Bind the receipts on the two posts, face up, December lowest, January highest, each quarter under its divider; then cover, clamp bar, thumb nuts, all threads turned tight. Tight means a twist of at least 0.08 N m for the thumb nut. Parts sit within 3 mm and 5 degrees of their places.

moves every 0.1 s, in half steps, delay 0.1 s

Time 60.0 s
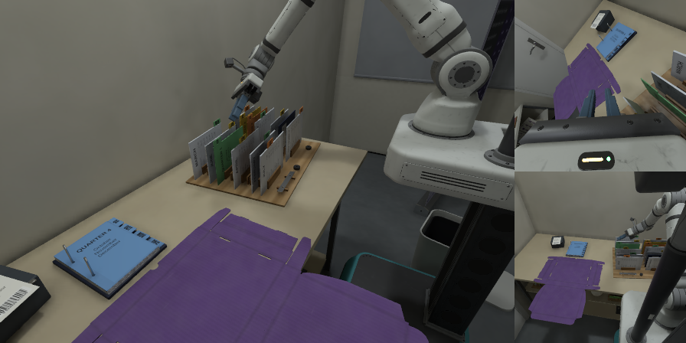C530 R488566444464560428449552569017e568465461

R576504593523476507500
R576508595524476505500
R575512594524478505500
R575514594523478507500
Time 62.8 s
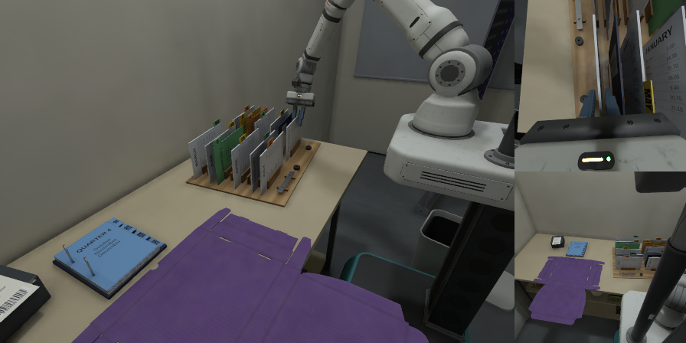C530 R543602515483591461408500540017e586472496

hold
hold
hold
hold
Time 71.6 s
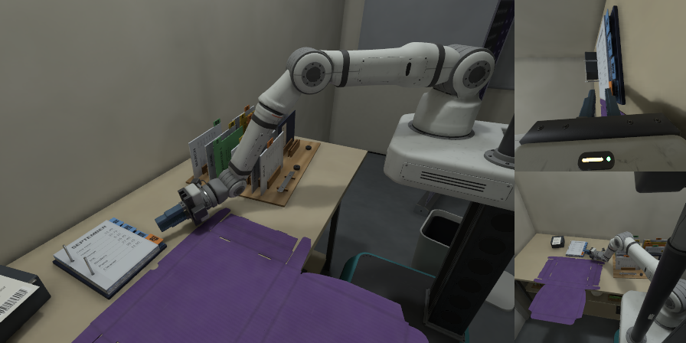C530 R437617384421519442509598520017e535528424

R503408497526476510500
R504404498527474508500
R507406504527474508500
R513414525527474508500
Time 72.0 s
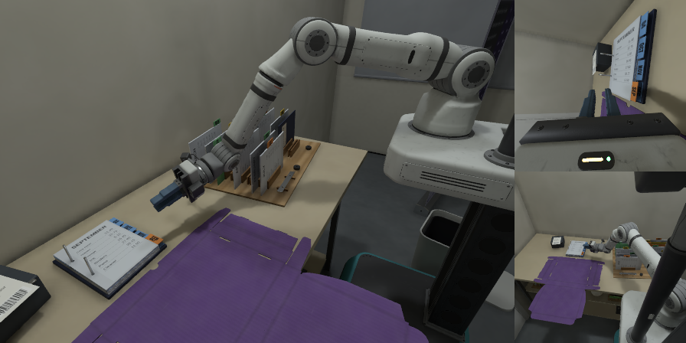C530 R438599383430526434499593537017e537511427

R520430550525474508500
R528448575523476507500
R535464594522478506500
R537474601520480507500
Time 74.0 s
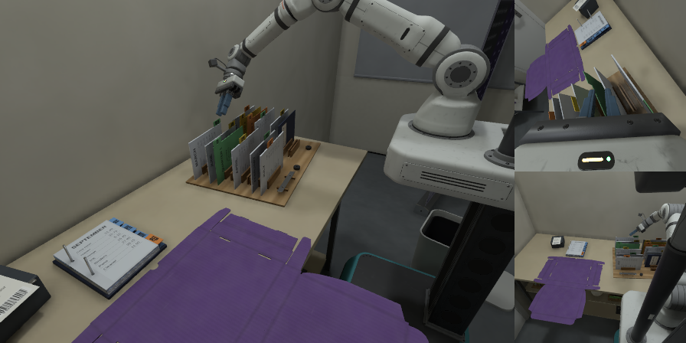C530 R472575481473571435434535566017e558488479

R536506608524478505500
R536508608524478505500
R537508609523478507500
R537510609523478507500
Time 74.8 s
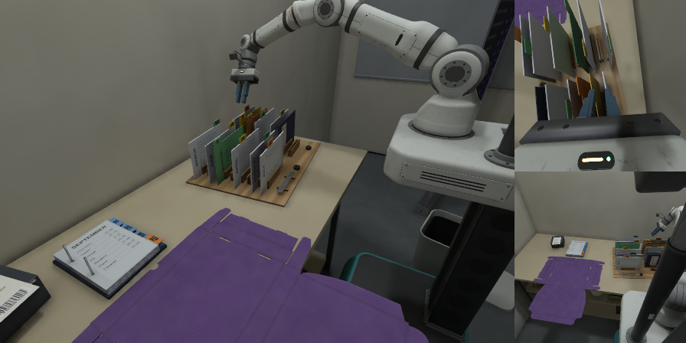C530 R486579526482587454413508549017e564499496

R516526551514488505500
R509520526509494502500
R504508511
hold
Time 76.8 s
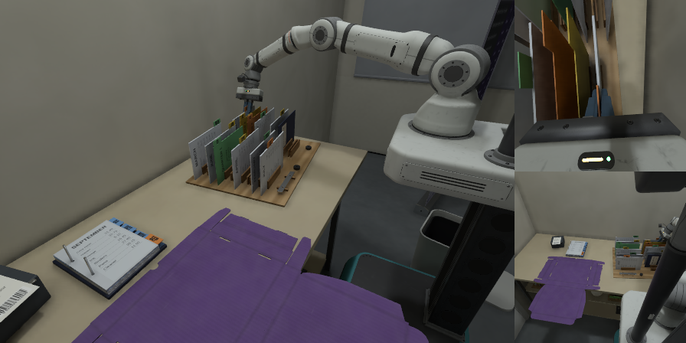C530 R490602539483591461409500541004e563516502

R500434500
R502406501
R501392498
R501384498
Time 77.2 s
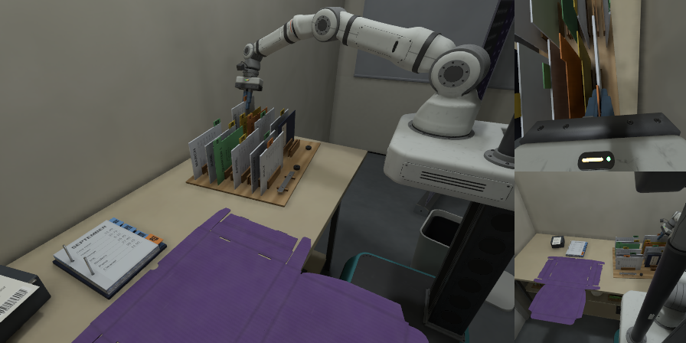C530 R489588539483591462409500541003e564509501

R500384497
R498384490498502499500
R491390479497504497500
R480414450494512489500
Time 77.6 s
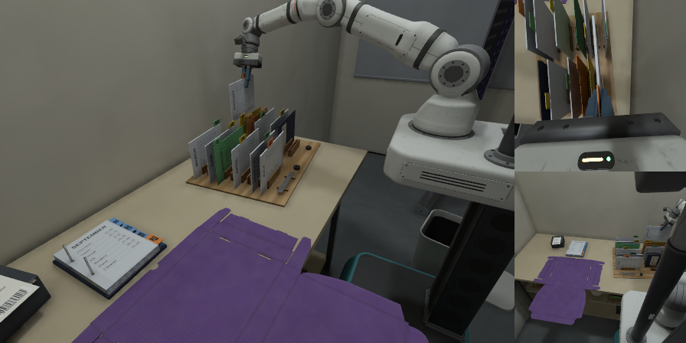C530 R489564538483591461409501542003e566498498

R468444424490522484500
R458476402486528480500
R456494395486530480500
R456506392484530478500
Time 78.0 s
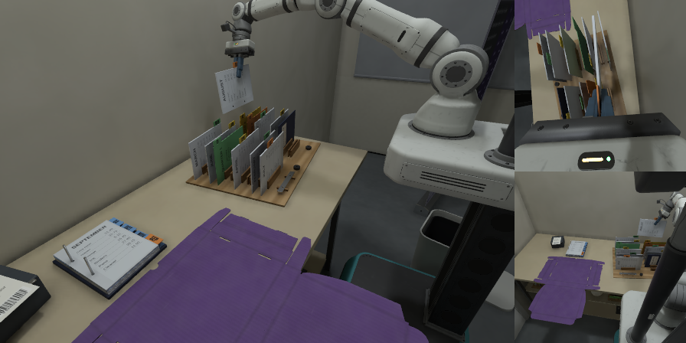C530 R482554521488590457418515555003e564492491

R454508391483530480500
R453510390482530481500
R453510393480530483500
R453510393479528484500
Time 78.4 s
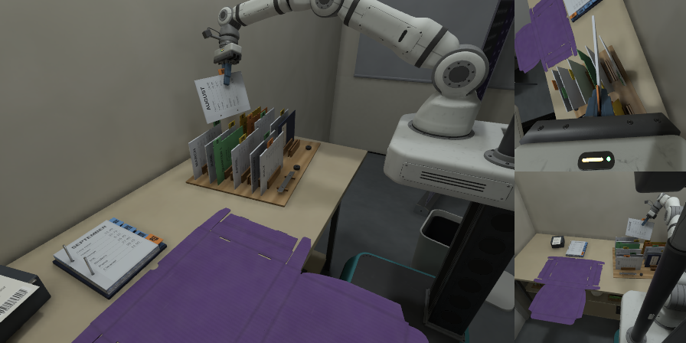C530 R473556499490586450435533568003e558491482

R453512393478528486500
R451514391478528486500
R451514391479530487500
R453516393478530489500
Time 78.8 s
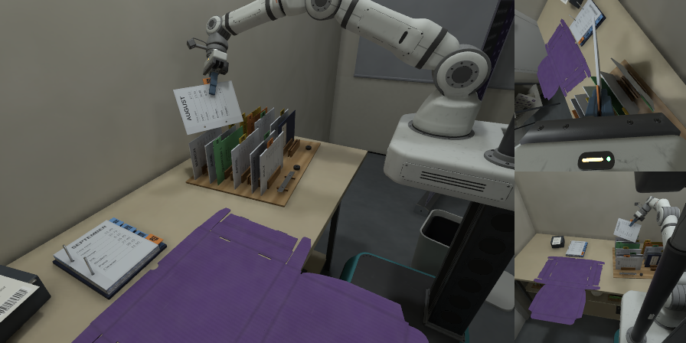C530 R463559476488579439454550574003e553492474

R452516394477528490500
R450518396475528492500
R449520394477528493500
R450520396478528494500
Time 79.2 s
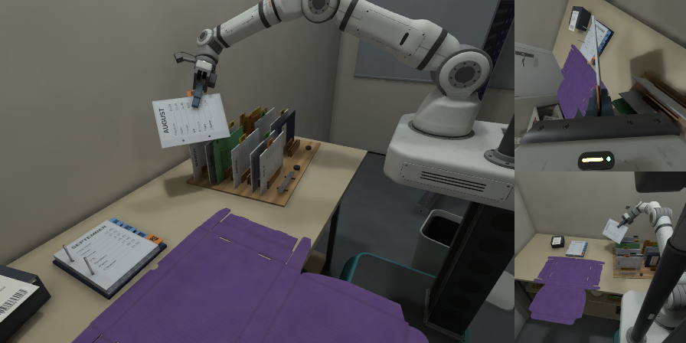C530 R453563454480569431474564572003e549493466

R450520396477526496500
R450522396476526497500
R449524397476526497500
R449524397477526499500
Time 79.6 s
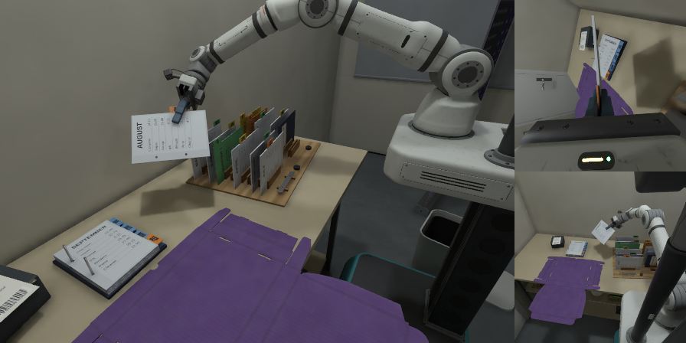C530 R443567432469559425490576564003e545496457

R450526399477526499500
R449526400477526502500
R449528400479526503500
R449528400479526503500
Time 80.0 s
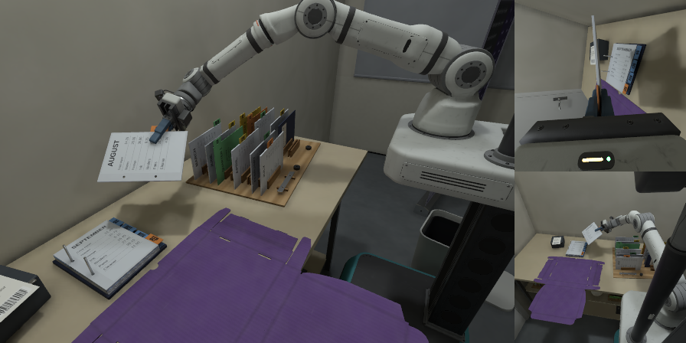C530 R432573411456547424502586552003e541501447

R449530400478526504500
R449532403479526506500
R451540407478526507500
R456554419477528509500
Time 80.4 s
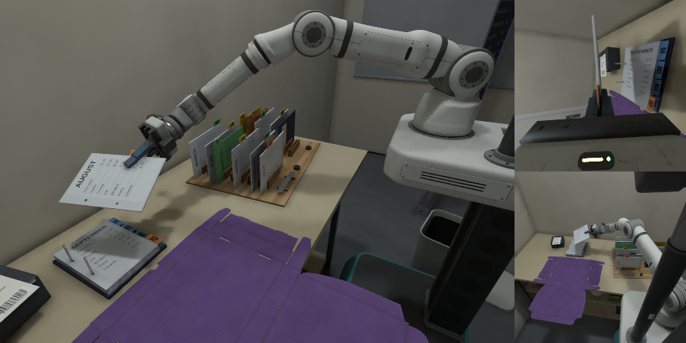C530 R422580390441535427509592537003e537510435

R461572435477528509500
R470586455478528510500
R481590473481526510500
R491576489485520508500
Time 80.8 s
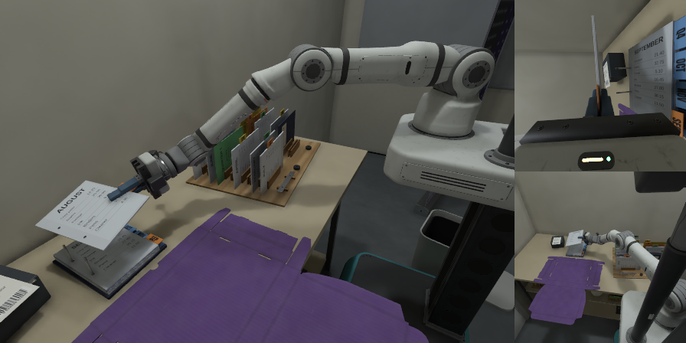C530 R415595377427520435509598520003e535528425

R496552499491514508500
R499528502495508506500
R499514502497504503500
R499504502
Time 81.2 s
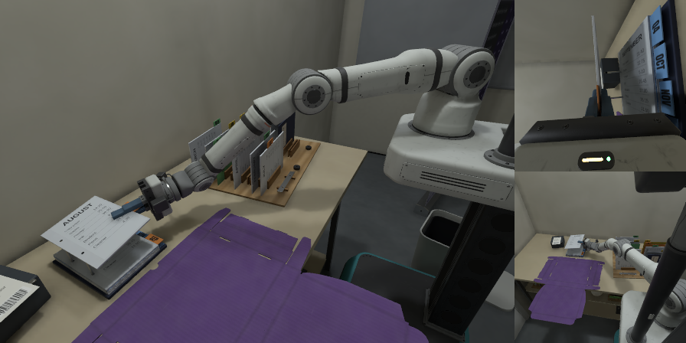C530 R414605376420513441507599513003e535542421

hold
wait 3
R500500500
R503502500
R503506500
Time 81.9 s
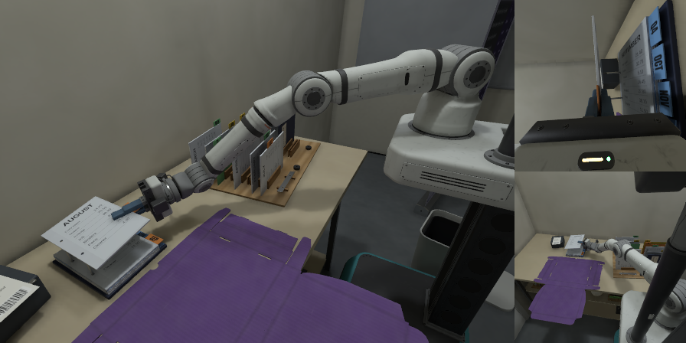C530 R414606376420513441507599512003e536543421

R500508500
R500510500
R500510500
R500510500
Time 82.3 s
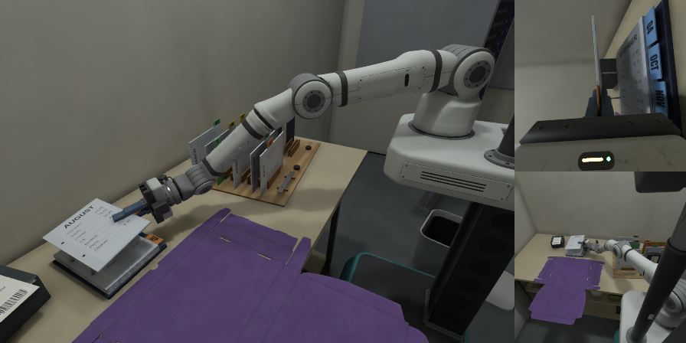C530 R414608376420513441507599513003e536545421

R500510500
R502508501
hold
hold
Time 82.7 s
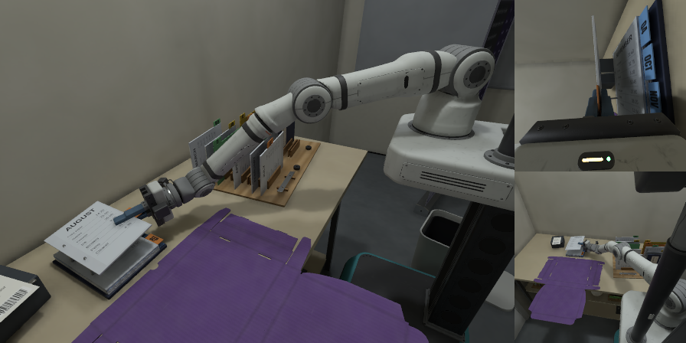C530 R414610376420513441507599513003e536548421

hold
R500512500501502498500
R500526500504502498500
R501534498505500497500
R500528500507500495500
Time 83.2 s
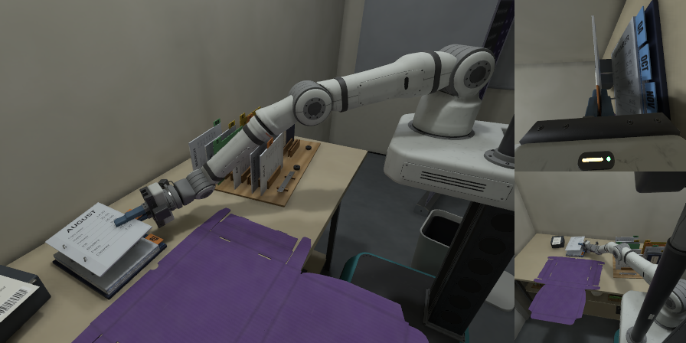C530 R414612376420514442507599514003e536550421

R500522500505500497500
R500520500504500498514
R500514500
hold
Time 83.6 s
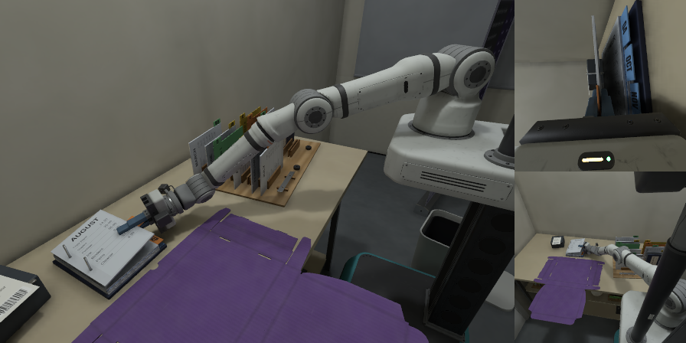C530 R414618376421518442510598518004e537555421

hold
R504498501
R529498509
R559500520
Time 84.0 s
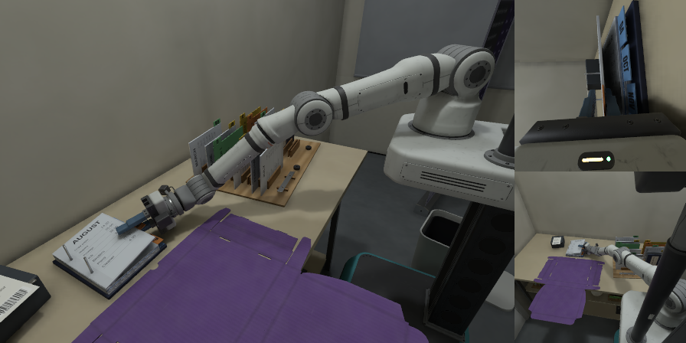C530 R415619376421518442510598518018e537555421

R586498530
R596500533501500498500
R580494527
R554488518
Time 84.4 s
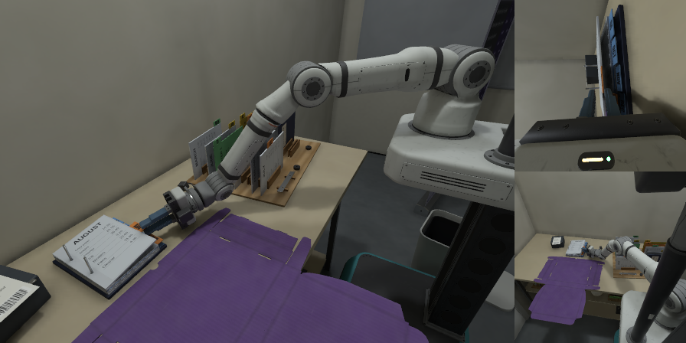C530 R430618382420519442510598518017e535535423

R526468507509492502500
R511442499516484506500
R506416500523476510500
R510410501527474508500
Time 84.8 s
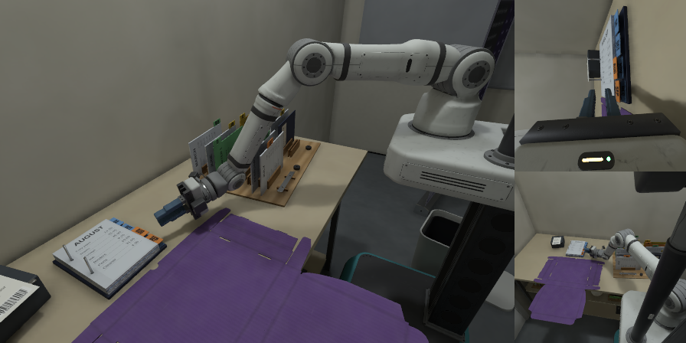C530 R437612384423520440507597524017e535523425

R519414511529474509500
R533426523529472509500
R547444538527472508500
R559456548527472508500
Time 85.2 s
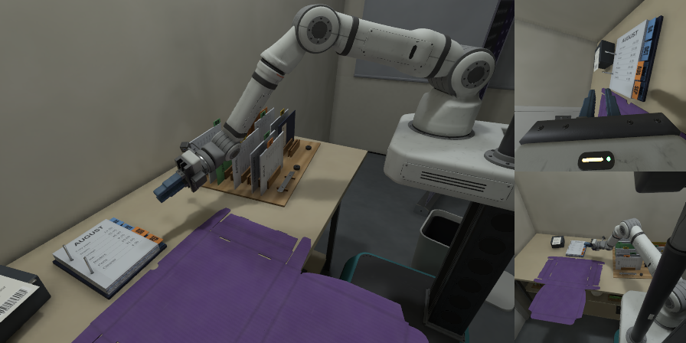C530 R441595386433528431494590543017e539505430

R565464554529472509500
R565468556529472509500
R566474558530472508500
R566478558529472507500
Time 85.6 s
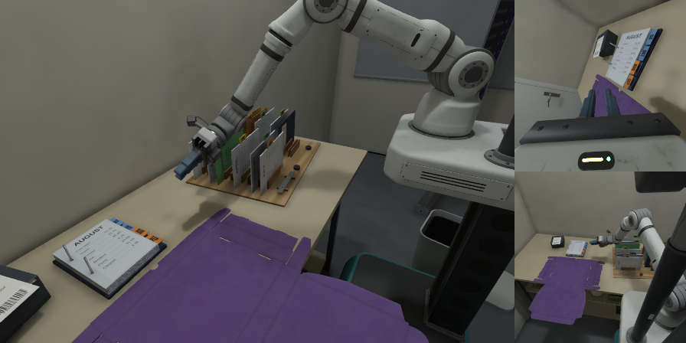C530 R454586397445538426479579557017e544491438

R566480558527472508500
R566482558529472509500
R566484558529472509500
R566486558529472509500
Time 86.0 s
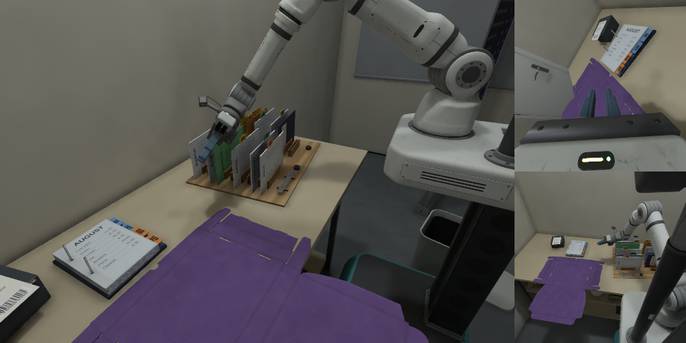C530 R467582409456550425462565566017e551480445

R565490559529472507500
R565492559529472507500
R564494561529474509500
R567496561529474509500
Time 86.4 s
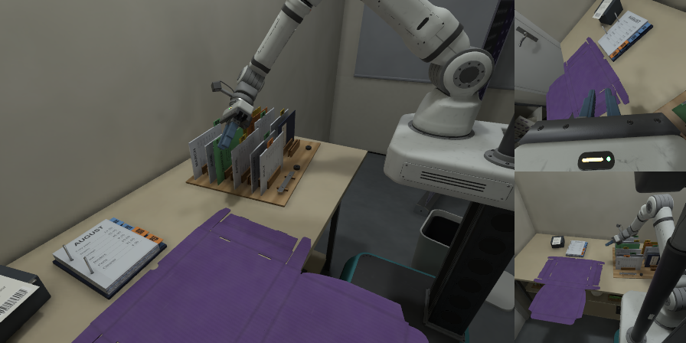C530 R480579422467563429445548568017e559471451

R567498561530472508500
R565500562530472508500
R564502564527472508500
R565502565527472508500
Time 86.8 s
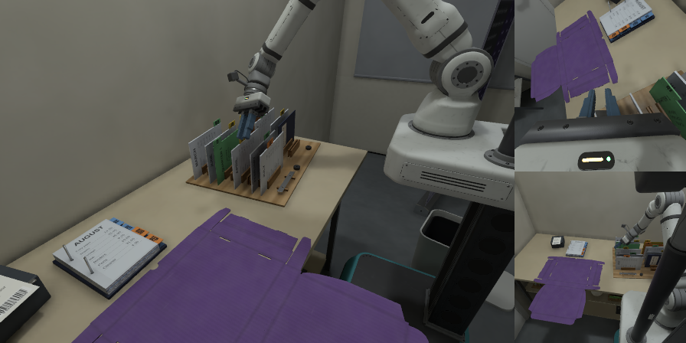C530 R494579434475574438429530564017e566464454

R565504565530472508500
R565504565530474508500
R564508564527474508500
R559510560526476507500
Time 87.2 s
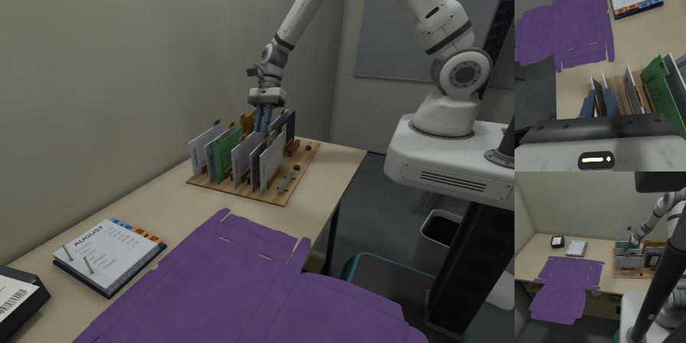C530 R507579448481584450416513553017e574458457

R546520545522480506500
R530526529517484504500
R514520515
R503508505
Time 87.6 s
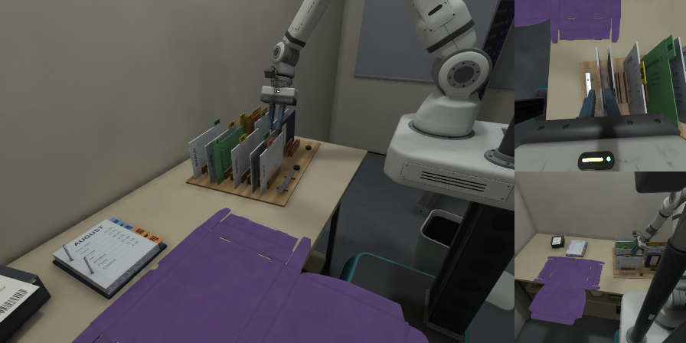C530 R517583457483590460409501541017e578455459

hold
R500500500
R500502500
R500522500
R500548500
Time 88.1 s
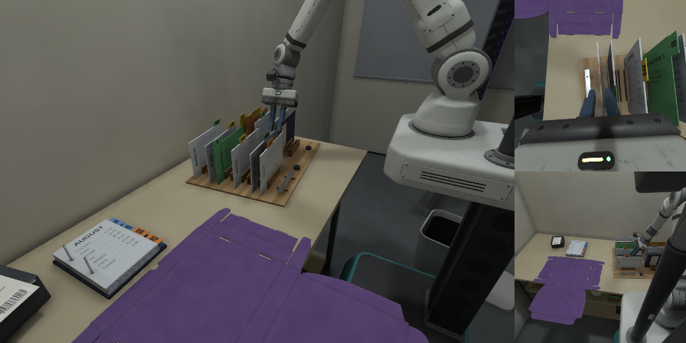C530 R517584458483591461409500540017e578455459

R500566500
R499568502
R500558500502500501500
R500544500
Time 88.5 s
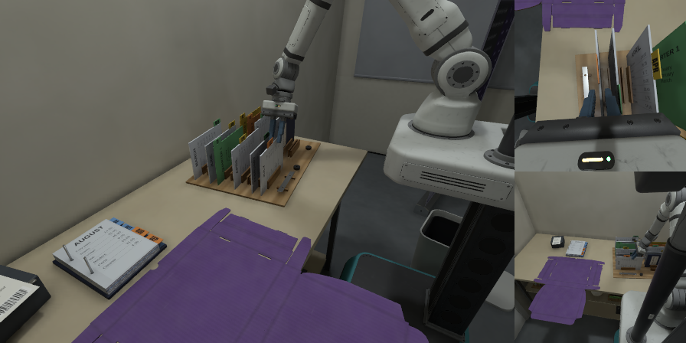C530 R517596458483590461409501540017e571462462

R501526498
hold
hold
R500498500500500500483
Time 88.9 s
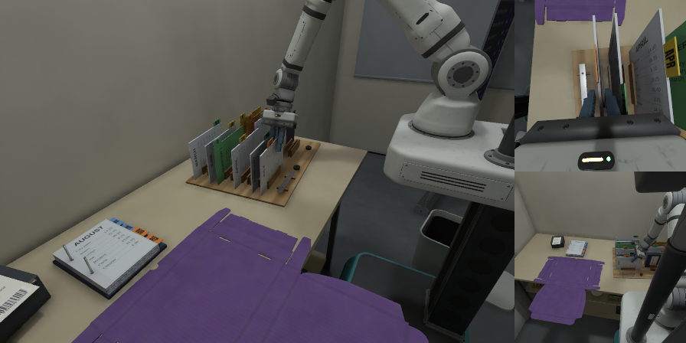C530 R517602458483591461409500540017e567466464

hold
hold
hold
R500496500
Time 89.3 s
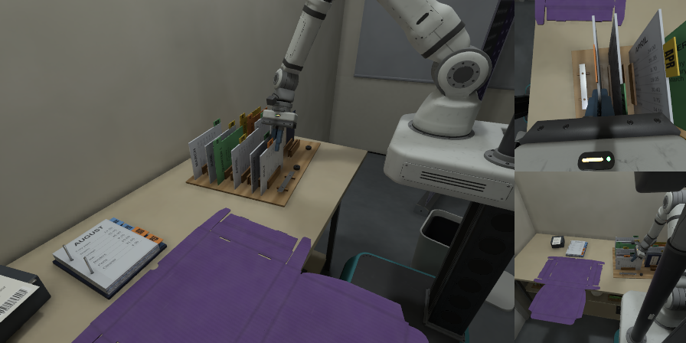C530 R517602458483591461409500540004e567466464

R500472500
R500442500
R501412498
R501396498
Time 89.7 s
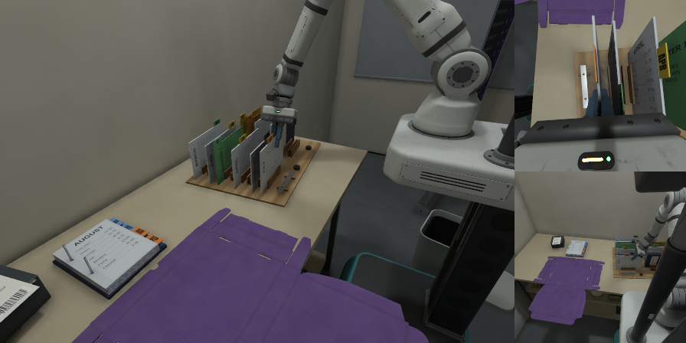C530 R517596458483591461409500541003e570463462

R500388500
R498388499
R489392491498504496500
R477400480495510490500
